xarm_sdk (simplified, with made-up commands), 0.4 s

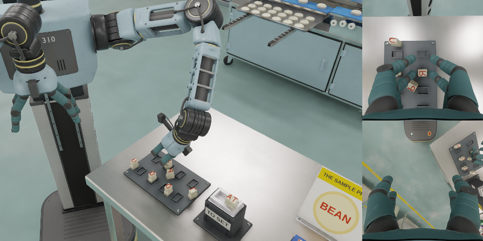R 411 27 316, 0 0 -100, 0 100 0, 112, tips 19 -66 131, 19 66 131, -19 66 131, -19 -66 131. L 340 318 60, -42 -26 -87, -53 85 0, 26, tips 19 21 131, 19 -21 131, -19 -22 131, -19 21 131. Base. Camera 1083 154 813, -75 21 -63, 26 97 2
right.set_servo_cartesian([410.9, 27.0, 315.7, -179.9, -0.1, 180.0])
right.set_gripper_position(850)
right.move_thumb(18.6, -65.8, 131.2)
right.move_index(18.6, 65.7, 131.2)
right.move_middle(-18.6, 65.7, 131.2)
right.move_ring(-18.6, -65.7, 131.2)
left.set_servo_cartesian([339.7, 317.6, 60.5, -180.0, -30.0, -148.0])
left.set_gripper_position(201)
left.move_thumb(18.6, 21.2, 130.8)
left.move_index(18.6, -21.3, 130.6)
left.move_middle(-18.6, -21.6, 130.9)
left.move_ring(-18.6, 21.5, 130.8)
base.move(0.0, 0.0, 0.0)

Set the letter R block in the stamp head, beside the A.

right.set_servo_cartesian([411.0, 27.0, 315.7, -179.9, -0.1, 180.0])
left.set_servo_cartesian([340.1, 317.8, 48.2, -179.9, -30.3, -148.1])
left.set_gripper_position(106)
left.move_thumb(18.6, 14.5, 130.8)
left.move_index(18.6, -13.8, 130.6)
left.move_middle(-18.6, -12.9, 130.9)
left.move_ring(-18.6, 14.0, 130.8)
base.move(-0.1, -0.1, 0.0)
